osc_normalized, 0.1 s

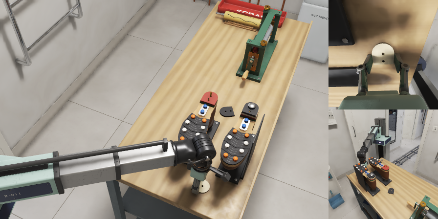R 763 279 15, 0 0 -100, -31 -95 0, 54. Base. Camera 740 -410 1210, -10 65 -75, 99 13 -1

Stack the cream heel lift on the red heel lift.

[0.000, 0.000, 0.000, 0.000, 0.000, 0.000, 0.07, 0.000, 0.000, 0.000]
